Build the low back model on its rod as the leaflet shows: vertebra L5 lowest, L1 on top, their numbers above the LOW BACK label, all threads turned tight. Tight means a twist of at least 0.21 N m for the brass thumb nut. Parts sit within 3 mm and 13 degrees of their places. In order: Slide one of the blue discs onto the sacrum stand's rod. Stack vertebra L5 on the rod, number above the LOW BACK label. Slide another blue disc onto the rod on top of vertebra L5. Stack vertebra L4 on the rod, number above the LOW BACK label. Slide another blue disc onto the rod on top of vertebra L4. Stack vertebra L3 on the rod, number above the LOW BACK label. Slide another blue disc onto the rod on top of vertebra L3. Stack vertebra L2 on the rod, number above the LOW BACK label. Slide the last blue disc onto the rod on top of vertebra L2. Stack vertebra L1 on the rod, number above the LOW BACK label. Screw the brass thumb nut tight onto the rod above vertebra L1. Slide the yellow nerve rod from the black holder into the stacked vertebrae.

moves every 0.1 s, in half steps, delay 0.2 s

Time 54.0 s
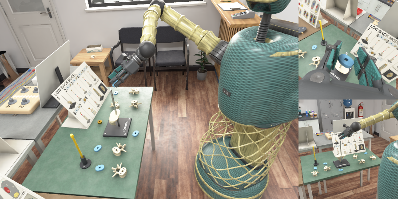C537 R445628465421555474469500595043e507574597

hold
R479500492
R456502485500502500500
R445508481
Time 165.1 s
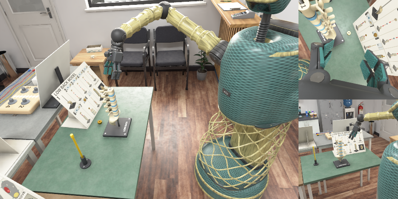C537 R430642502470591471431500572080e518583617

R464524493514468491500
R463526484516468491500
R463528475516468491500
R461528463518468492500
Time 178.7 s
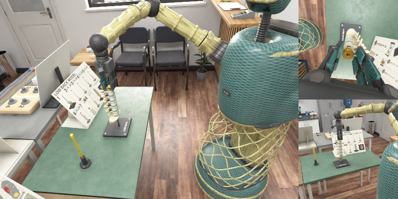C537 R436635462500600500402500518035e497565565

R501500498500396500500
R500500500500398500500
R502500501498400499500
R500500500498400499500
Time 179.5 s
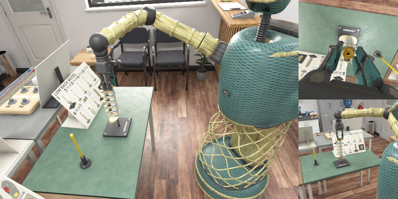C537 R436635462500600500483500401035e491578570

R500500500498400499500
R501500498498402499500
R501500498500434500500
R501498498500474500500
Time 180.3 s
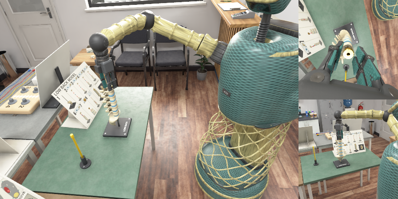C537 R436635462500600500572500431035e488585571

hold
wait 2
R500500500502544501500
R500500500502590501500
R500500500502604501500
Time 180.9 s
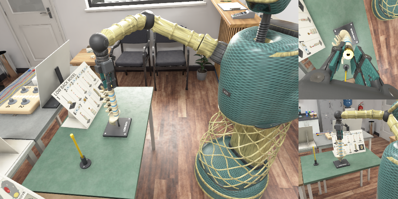C537 R436635462500600500569500428025e488585571

R500500500502604501500
R500500500502606501500
R500500500502606501500
R500500500503604499500
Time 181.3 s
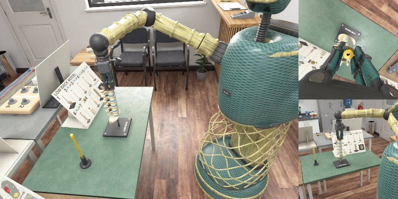C537 R436635462500600499498499400025e490581570

R500500500503604499500
R500500500503604499500
R500500500503604499500
R500500500504604500500
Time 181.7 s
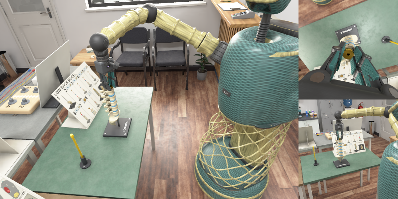C537 R436635462500600499427499432025e493575569

R500500500503604499500
R500500500503604499500
R500500500503604499500
R500500500503604499500
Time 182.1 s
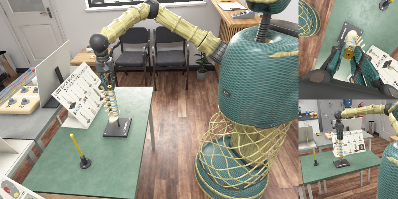C537 R436635462500600499400500506025e496568567

R501500498502604501500
R501500498502604501500
R501500498502604501500
R501500498503604499500
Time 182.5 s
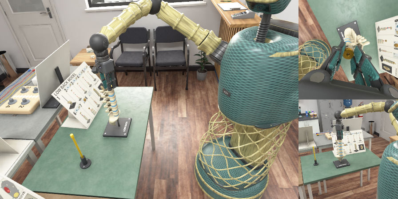C537 R436635463500600499435500576025e499561564

R501500498503604499500
R501500498503604499500e528454466
R501500498502604501500
R501500498504604500500
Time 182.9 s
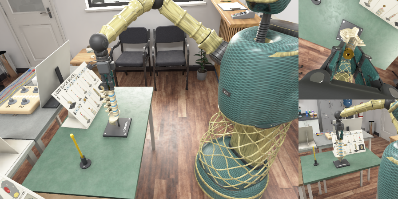C537 R436635463500600499509501600025e504553559

R501500498503604499500
R501500498503604499500
R501500498503602499500
R501500498503604499500
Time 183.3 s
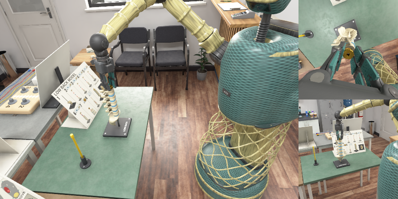C537 R436635463500600499578501563025e510543551

R501500498503604499500
R501500498503604499500
R501500498503596499500e537468433
R501500498503560499500
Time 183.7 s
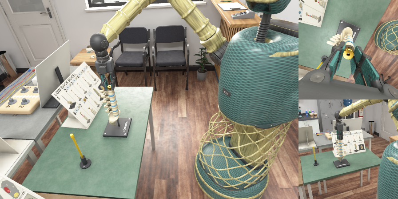C537 R436635463500600499599500488025e518535541

hold
hold
hold
R501500498500498500510
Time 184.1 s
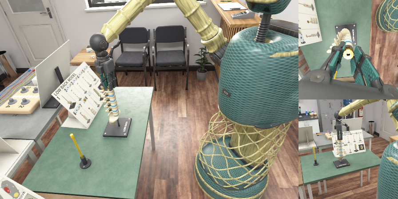C537 R436635463500600500588500453025e523530532

R501498498500490500500
R501498498500454500500
R500498500500416500500
R499500502500400500500
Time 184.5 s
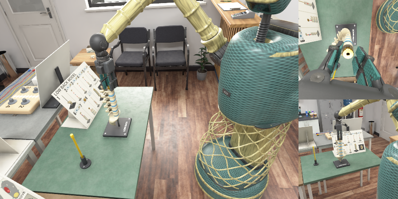C537 R436635462500600500592500461035e522531532

R499500502500396500500
R501500498498396499500
R501500498498396499500
R500500500500396500500
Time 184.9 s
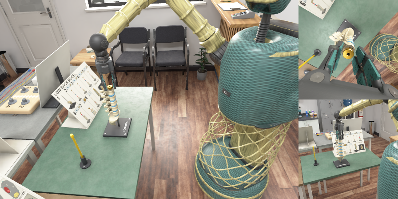C537 R436635462500600500594500535035e515538544

R502500501500396500500
R503500499498396499500e474536533
R501500498498396499500
R500502500498396499500
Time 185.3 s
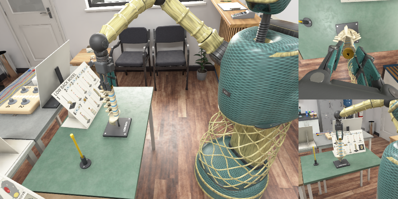C537 R436635463500600500540500592035e508547554

R500502500498398499500
R500500500500398500500
R501498498500396500500
R501500498498396499500
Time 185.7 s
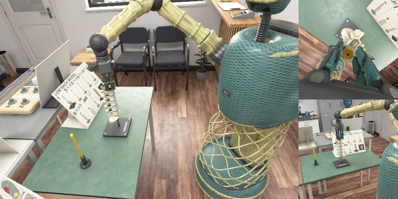C537 R436635463500600500471500596035e502556561

R502502501498396499500
R502500501498396499500
R501500498500396500500
R501500498500396500500
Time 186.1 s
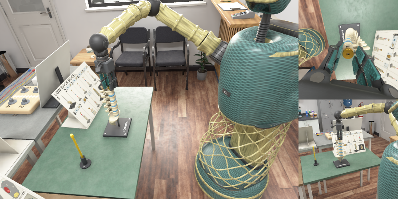C537 R436635463500600500407500537035e498564565

R501500498498396499500
R500500500498396499500
R500500500500398500500
R503500499500398500500
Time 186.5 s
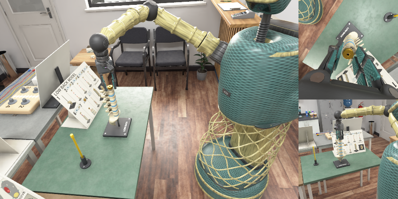C537 R436635462500600500409500459035e494571568

R501500498500396500500
R500500500498396499500
R500500500498396499500
R502500501500396500500
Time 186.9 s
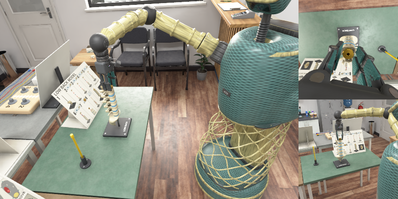C537 R436635462500600500466500406035e492577569

R503500499500396500500
R501500496500396500500
R501500498500404500500
R500500500500442500500
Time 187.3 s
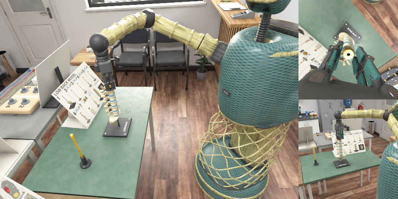C537 R436635463500600500534500406035e489583571

R500498500498480499500
hold
R501500498500500500479
hold
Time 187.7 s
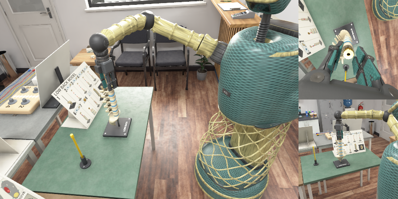C537 R436635463500600500573500432035e488586571

hold
hold
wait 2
R502500501502546501500
R502500501502590501500
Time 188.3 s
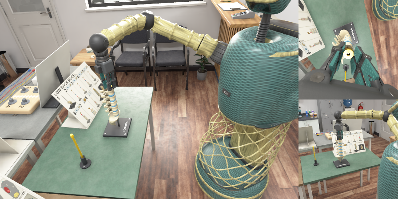C537 R436635462500600500573500432025e488586571

R502500501502602501500
R500500500502604501500
R500500500503604499500
R501500498503604499500
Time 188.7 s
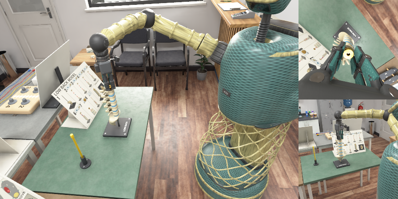C537 R436635462500600499528499404025e490582571

R501500498503604499500
R501500498504604501500
R501500498504604500500
R501500498503604499500
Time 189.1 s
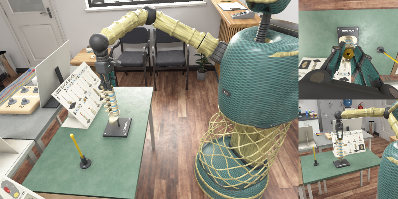C537 R436635463500600499451499413025e492577570

R501500498500604500500
R501500498500604500500
R501500498503604499500
R501500498503604499500
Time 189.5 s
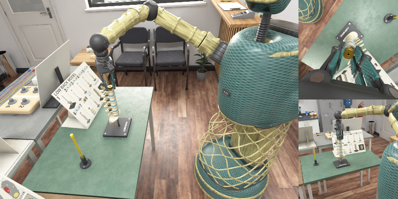C537 R436635463500600500403500475025e495570568

R501500498502604501500
R501500498502604501500
R501500498502604501500
R501500498502604501500
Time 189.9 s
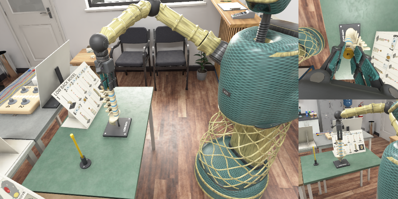C537 R436635463500600500415500552025e498563565

R501500498502602501500
R501500498502602501500
R501500498503604499500
R501500498503604499500
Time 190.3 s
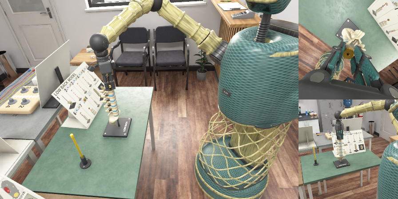C537 R436635463500600499478501598025e503556561

R501500498503604499500
R501500498504604500500
R501500498504604500500e533454448
R501500498503604499500
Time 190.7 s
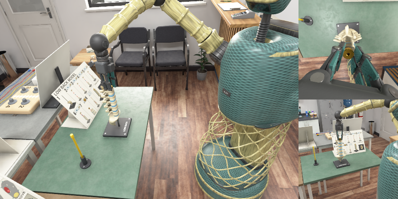C537 R436635463500600499555501584025e508547555

R501500498503604499500
R501500498503604499500
R501500498503604499500
R501500498503596499500
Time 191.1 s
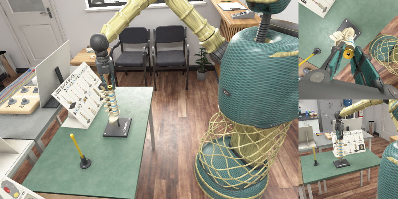C537 R436635463499600499598501519025e515538545

R501500498503560499500
hold
hold
hold
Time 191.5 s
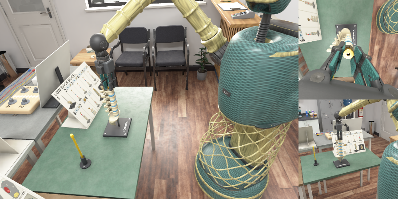C537 R436635463500600500589500455025e521532534

hold
R501500498500498500510
R501498498500490500500
R501498498500454500500
R500498500500416500500
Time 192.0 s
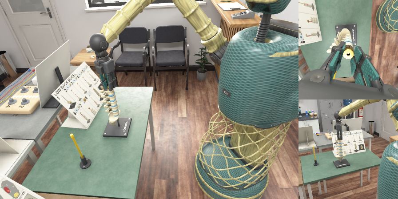C537 R436635463500600500589500455026e521532534

R499500502498400499500e466532554
R499500502498396499500
R503500499500396500500
R503500499500396500500
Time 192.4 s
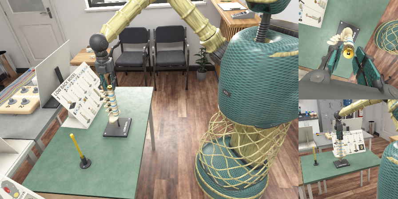C537 R436635462500600500600500507035e516536542

R500500500498398499500
R499500502498396499500
R500500500498396499500
R501500498498396499500
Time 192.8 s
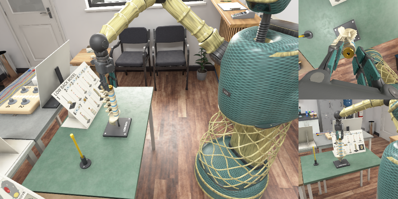C537 R436635462500600500565500576035e509545553

R501500498500396500500
R502500501500396500500
R503500499498396499500
R500500500498398499500
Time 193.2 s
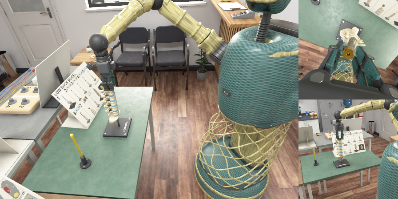C537 R436635462500600500490500599035e503555560

R500500500500398500500
R500500500500396500500
R501502498498396499500
R501500498498396499500
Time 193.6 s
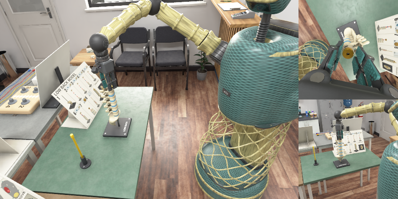C537 R436635463500600500422500562035e498563565

R500500500500396500500
R501500498500398500500
R503500499498396499500
R502500501498396499500
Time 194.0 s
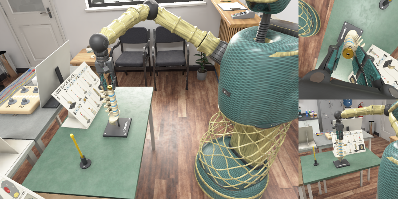C537 R436635463500600500401500487035e495570567

R500500500500396500500
R501500498500396500500
R501500498500396500500
R500500500500396500500
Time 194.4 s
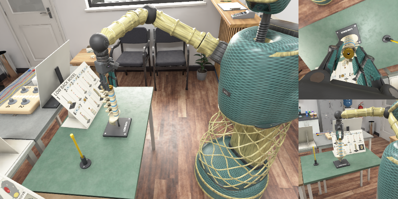C537 R436635463500600500432500426035e492577569

R500498500498398499500
R501500498498398499500
R503500499500396500500
R502500501500402500500
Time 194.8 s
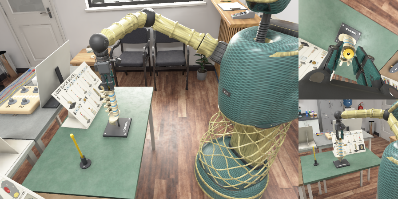C537 R436635463500600500516500401035e490582571

R500500500500440500500
hold
R501500498500498500500
R501498498500500500479
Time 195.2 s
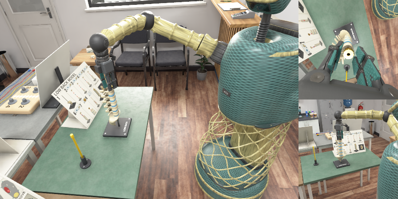C537 R436635463500600500573500431035e488586571

hold
hold
hold
hold
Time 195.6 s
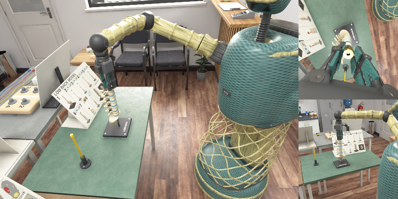C537 R436635462500600500574500432025e488586571

hold
R500500500500544500500
R500500500502590501500
R500500500502604501500
R500500500502604501500
R500500500502604501500
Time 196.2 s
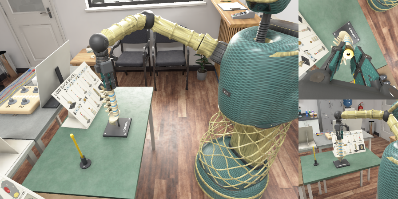C537 R436635462500600500547500412025e489584571

R500500500503604499500
R500500500503604499500
R500500500504604500500
R500500500504604500500
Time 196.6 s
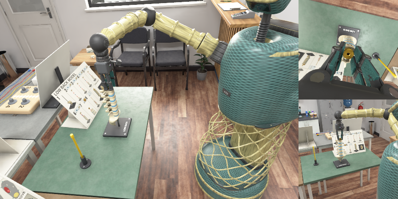C537 R436635462500600499470499405025e491579570

R501500498502604501500
R501500498502604501500
R501500498503604499500
R501500498503604499500
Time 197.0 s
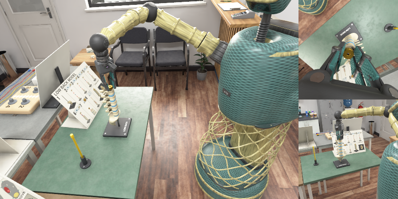C537 R436635463500600499410500456025e494573569

R500500500502604501500
R500500500502604501500
R501500498502604501500
R501500498502602501500
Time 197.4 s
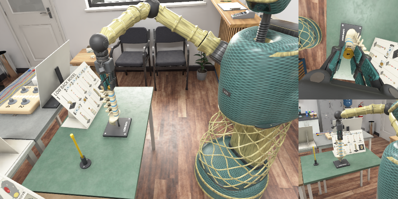C537 R436635463500600500406500534025e497566566

R501500498502602501500
R501500498503604499500
R501500498503604499500
R501500498502604501500
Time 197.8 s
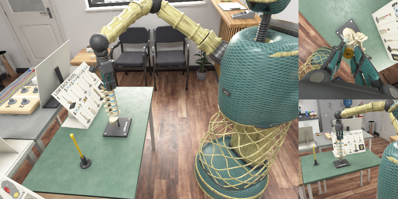C537 R436635463500600499458501591025e501558563

R501500498502604501500
R501500498503604499500
R501500498503604499500
R501500498503604499500
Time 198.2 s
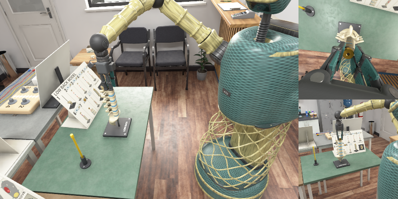C537 R436635463500600499536501593025e506550557

R501500498504604500500e534454446
R501500498504604500500
R501500498503604499500
R501500498503604499500
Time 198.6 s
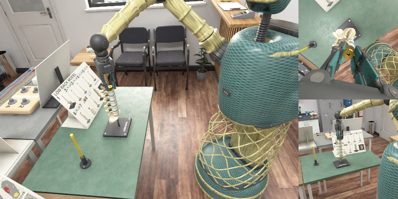C537 R436635463500600499592501539025e512541549

R501500498503596499500
R501500498503560499500
hold
R501500498500502500500
